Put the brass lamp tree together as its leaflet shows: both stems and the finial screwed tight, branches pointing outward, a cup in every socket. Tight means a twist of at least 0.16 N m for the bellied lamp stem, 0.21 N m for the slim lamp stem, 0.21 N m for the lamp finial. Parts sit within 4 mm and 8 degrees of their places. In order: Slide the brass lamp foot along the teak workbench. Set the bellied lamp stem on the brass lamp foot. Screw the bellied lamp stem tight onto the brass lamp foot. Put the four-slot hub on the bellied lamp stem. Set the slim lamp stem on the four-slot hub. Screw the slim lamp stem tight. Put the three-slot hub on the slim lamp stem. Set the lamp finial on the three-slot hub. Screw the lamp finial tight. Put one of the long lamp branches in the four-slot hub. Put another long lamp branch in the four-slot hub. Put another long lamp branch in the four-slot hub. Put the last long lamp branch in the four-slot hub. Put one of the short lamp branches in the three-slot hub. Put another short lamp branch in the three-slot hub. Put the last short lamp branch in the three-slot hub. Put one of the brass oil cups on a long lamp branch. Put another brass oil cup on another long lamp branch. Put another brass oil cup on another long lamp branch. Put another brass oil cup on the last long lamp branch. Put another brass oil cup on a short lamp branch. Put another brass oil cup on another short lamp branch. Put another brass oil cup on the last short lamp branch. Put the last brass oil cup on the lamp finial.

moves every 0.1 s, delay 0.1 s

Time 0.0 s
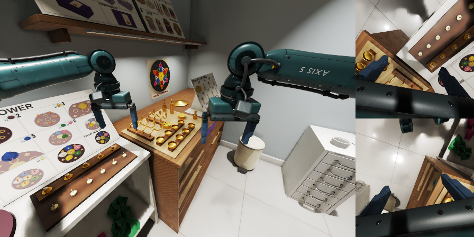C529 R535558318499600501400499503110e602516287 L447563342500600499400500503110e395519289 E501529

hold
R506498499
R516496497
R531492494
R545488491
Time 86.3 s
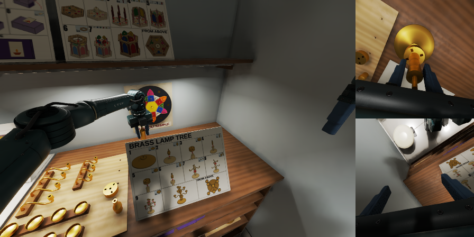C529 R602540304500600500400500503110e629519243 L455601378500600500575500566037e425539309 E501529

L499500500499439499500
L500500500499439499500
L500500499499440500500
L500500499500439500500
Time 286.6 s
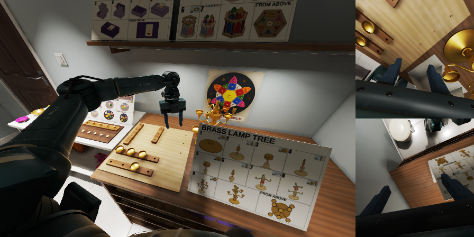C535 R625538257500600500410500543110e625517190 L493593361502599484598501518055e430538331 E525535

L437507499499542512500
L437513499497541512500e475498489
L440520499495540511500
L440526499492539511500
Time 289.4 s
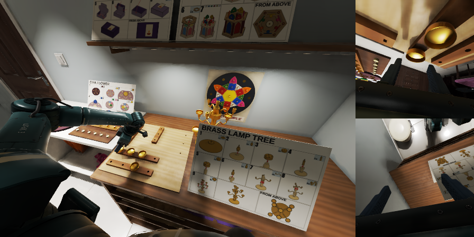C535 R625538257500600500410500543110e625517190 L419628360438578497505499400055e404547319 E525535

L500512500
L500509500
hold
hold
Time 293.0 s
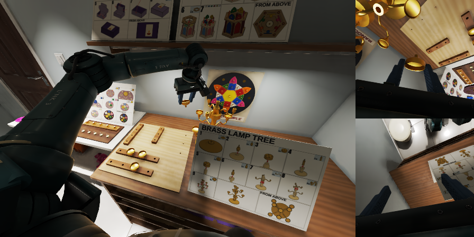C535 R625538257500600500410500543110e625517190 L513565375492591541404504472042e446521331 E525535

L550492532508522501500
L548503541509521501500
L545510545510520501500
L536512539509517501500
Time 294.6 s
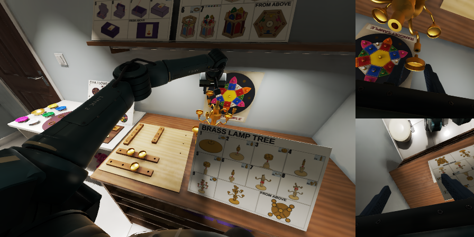C535 R625538257500600500410500543110e625517190 L544566398515581557403502523042e471527330 E525535

L500505500501500500500
L500505500
L500506500
L499507500
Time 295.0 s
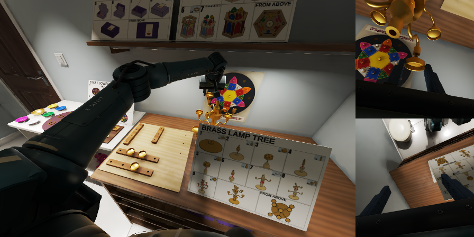C535 R625538257500600500410500543110e625517190 L544568399515580558403501523042e470528330 E525535

hold
hold
L500506500
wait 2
L500503500
L501500500
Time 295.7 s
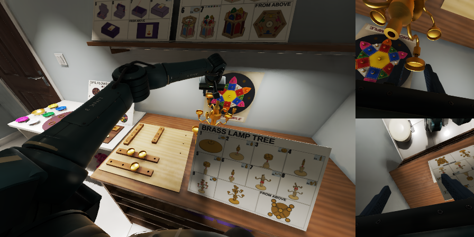C535 R625538257500600500410500543110e625517190 L544569399515580558403502523042e470528331 E525535

L501496501
L502492503
L502489506
L503490508
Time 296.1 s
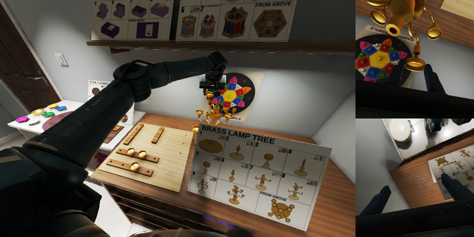C535 R625538257500600500410500543110e625517190 L544567399515581557403501523042e471528330 E525535

L502494506
hold
hold
hold
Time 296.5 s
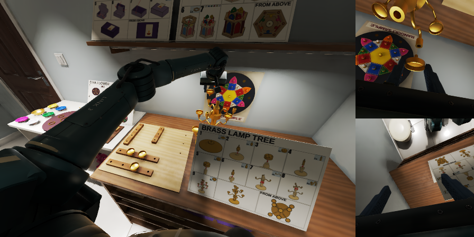C535 R625538257500600500410500543110e625517190 L545564401515581557403501523042e474527329 E525535

L498502496499500500500
L497504492498500501500
L497505492498500501500
L499505495
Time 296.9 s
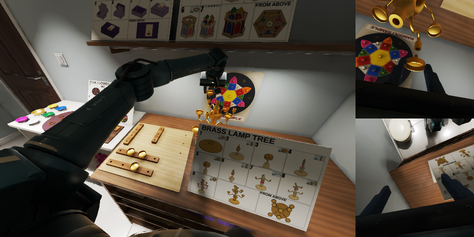C535 R625538257500600500410500543110e625517190 L544566399514582556403501523042e472527329 E525535

L500506497499500500500
L500506499
L500506500
L500505500
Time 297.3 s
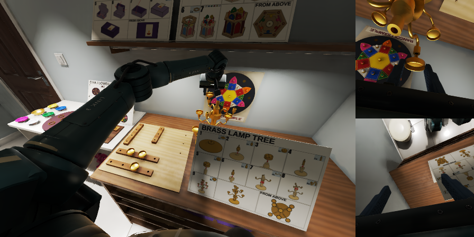C535 R625538257500600500410500543110e625517190 L544568398514582555403501523042e472528330 E525535

L500505500
L500507499
hold
hold
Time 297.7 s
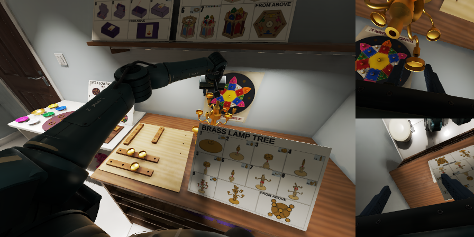C535 R625538257500600500410500543110e625517190 L544569398514582556403501523042e471528330 E525535

hold
L501503501
L501500501
L501495502
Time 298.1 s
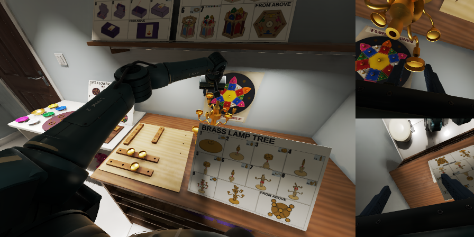C535 R625538257500600500410500543110e625517190 L544568398514582556403501523042e471528330 E525535

L502491503
L503489506
L502490508
L501495506
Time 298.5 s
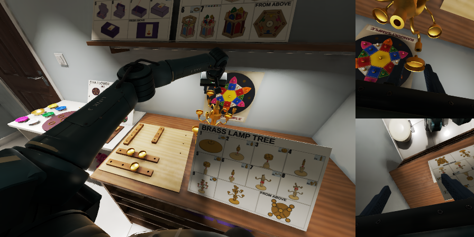C535 R625538257500600500410500543110e625517190 L545565400514582555403501523042e475527329 E525535

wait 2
L500500500
hold
L499502496498500500500
L497504492496500501500
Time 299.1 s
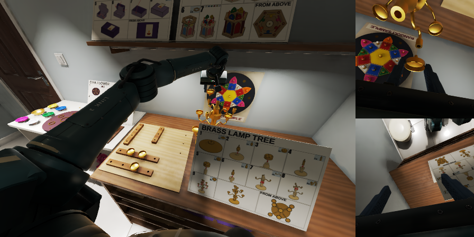C535 R625538257500600500410500543110e625517190 L545564401514582555403501523042e476527328 E525535

L497505492496500501500
L498505495497500501500
L499506497
L500506498
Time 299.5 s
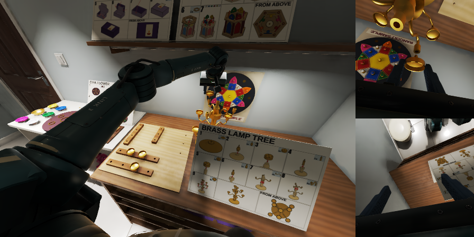C535 R625538257500600500410500543110e625517190 L544566398513585551403501523042e475527329 E525535

L500505499
L500505500
L500505500
L500505500
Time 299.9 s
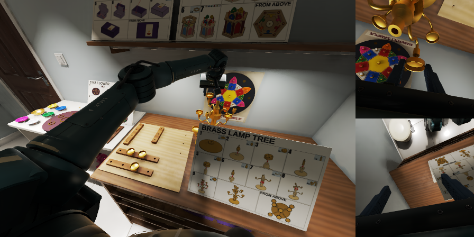C535 R625538257500600500410500543110e625517190 L544568398513585551403501523042e474528329 E525535

L500504501
hold
hold
hold
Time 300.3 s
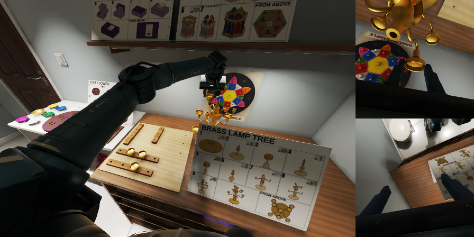C535 R625538257500600500410500543110e625517190 L544570398513585551403501523042e474529329 E525535

L500502500
L501504500
L501505500
L501503500500500500513
hold
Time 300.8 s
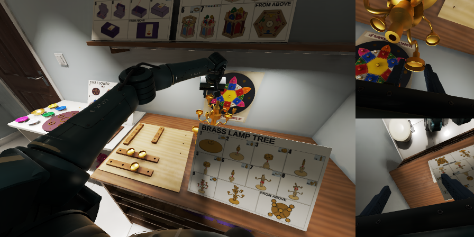C535 R625538257500600500410500543110e625517190 L544571398513585551403501523042e474530329 E525535

hold
L500500500
hold
hold
L498492496
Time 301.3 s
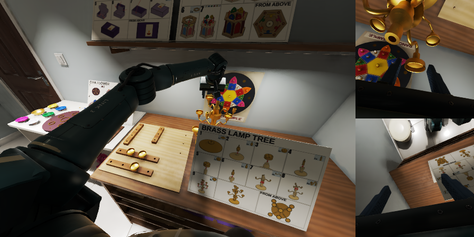C535 R625538257500600500410500543110e625517190 L545572398513585551403501523055e474530329 E525535

L494485490498499499500
L485484479495497498500
L476491469491496498500
L466497459488495497500e454491506
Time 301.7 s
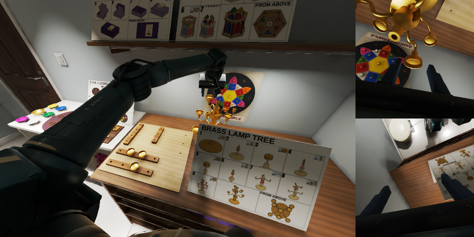C535 R625538257500600500410500543110e625517190 L542567393513587548402503521055e469527330 E525535

L460503455486494497500e449495504
L456511459485493497500e449502502
L453518466485493498500
L450525476485493498500
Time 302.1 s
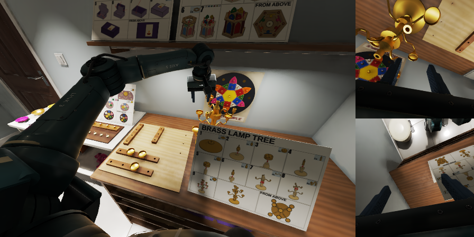C535 R625538257500600500410500543110e625517190 L524569375514594531401511510055e443526332 E525535

L449530483486493498500
L448534487486493499500
L448535489486493499500
L447535490487493499500
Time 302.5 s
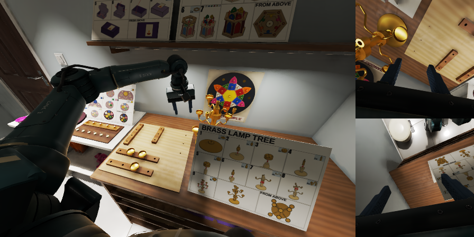C535 R625538257500600500410500543110e625517190 L505579368514598516401514500055e429532330 E525535

L447534490487493500500
L447535490487493500500
L448534490487494500500
L448534490487494501500
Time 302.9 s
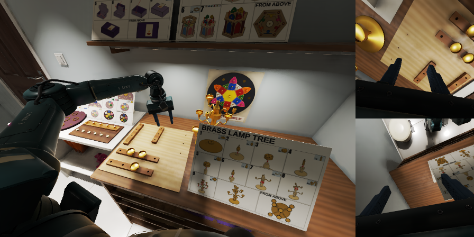C535 R625538257500600500410500543110e625517190 L480595364514599497402513485055e409541322 E525535

L448534490487493501500e474509482
L448534490487493501500e478507483
L448532490488494501500e482507485
L448533490488494502500e486508487
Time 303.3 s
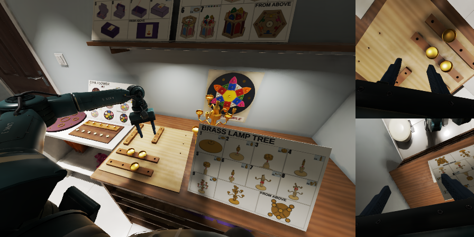C535 R625538257500600500410500543110e625517190 L461608360514597482404509475055e401544316 E525535

L450531491488494502500
L459526492490495502500
L471518494493496502500
L485509497
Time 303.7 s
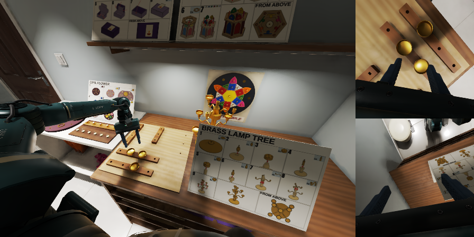C535 R625538257500600500410500543110e625517190 L441621356514594467406502466055e396547312 E525535

L495503499
hold
hold
L501503501
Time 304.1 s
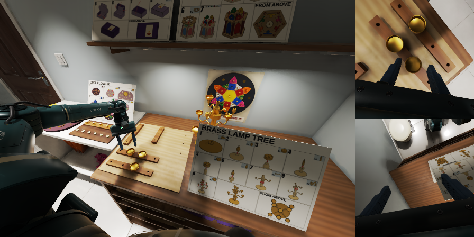C535 R625538257500600500410500543110e625517190 L436623355513593465407500465055e396548311 E525535

L501506501
L500511500
L500515500
L500517500
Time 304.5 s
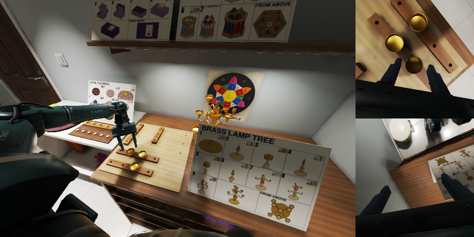C535 R625538257500600500410500543110e625517190 L436626355513593465406500465055e396549312 E525535

L500516501
L500512500
L500508500
L499504500
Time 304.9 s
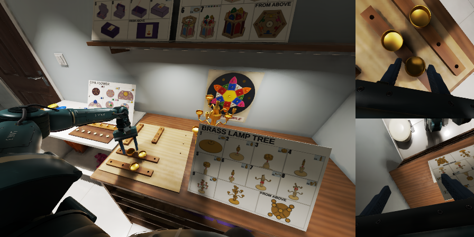C535 R625538257500600500410500543110e625517190 L437632355513593465406500465055e398551313 E525535

hold
hold
hold
L500500500500500500460
L500500500500500500460
